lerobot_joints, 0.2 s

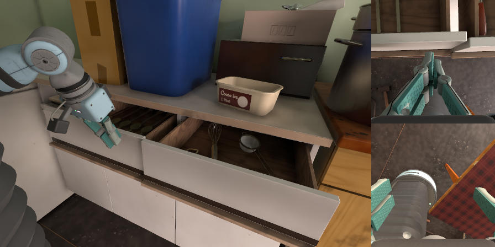R joints 34 0 81 0 -115 0, 454 -213 900, 0 0 -100, 0 -100 0, 120. L joints -12 0 125 -18 -97 49, 294 284 848, 25 31 -92, 81 -59 2, 0. Torso joints 416. Camera 396 -144 1097, 16 88 -45, 99 -17 3
{"right_j1.pos": 33.8, "right_j2.pos": 0.0, "right_j3.pos": 80.9, "right_j4.pos": 0.0, "right_j5.pos": -114.8, "right_j6.pos": 0.0, "right_grip.pos": 100, "left_j1.pos": -12.3, "left_j2.pos": 0.0, "left_j3.pos": 125.0, "left_j4.pos": -18.5, "left_j5.pos": -97.0, "left_j6.pos": 49.2, "left_grip.pos": 0, "t1.pos": 416.2}

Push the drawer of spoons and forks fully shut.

{"right_j1.pos": 33.7, "right_j2.pos": 0.0, "right_j3.pos": 81.0, "right_j4.pos": 0.0, "right_j5.pos": -114.7, "right_j6.pos": 0.0, "right_grip.pos": 100, "left_j1.pos": -22.8, "left_j2.pos": 0.5, "left_j3.pos": 122.8, "left_j4.pos": -21.1, "left_j5.pos": -82.6, "left_j6.pos": 53.4, "left_grip.pos": 0, "t1.pos": 416.2}
